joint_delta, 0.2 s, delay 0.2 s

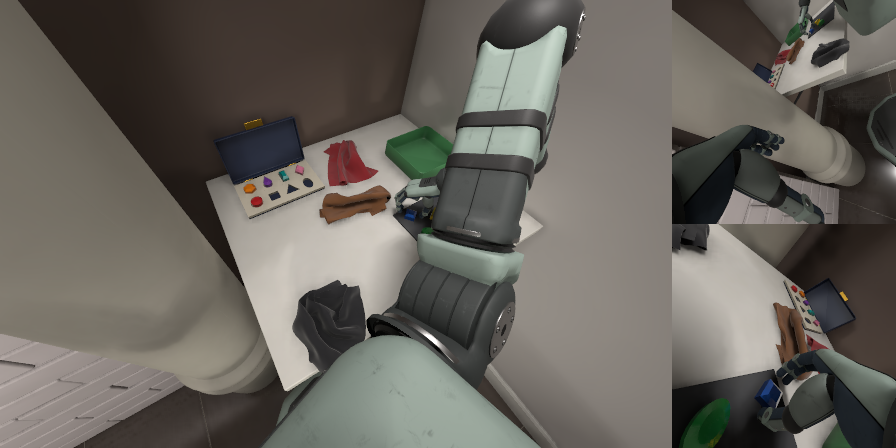R joints 151 39 -80 119 -63 -16 -82, 252 -487 30, 0 1 -100, 94 33 1, 42, tips 12 12 105, 20 67 105, 5 66 105, -8 34 55. L joints 102 106 121 137 83 -41 -100, 270 328 165, 1 0 -100, -58 82 -1, 81, tips 13 10 103, 18 -89 104, 3 -90 105, -11 -90 102. Torso joints 669. Base. Head -46 54. Camera 102 -52 552, 41 -42 -81, -72 -70 0

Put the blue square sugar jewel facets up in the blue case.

R494512508498504509492499t500500500i500500500m500500500r500500500 B500500500
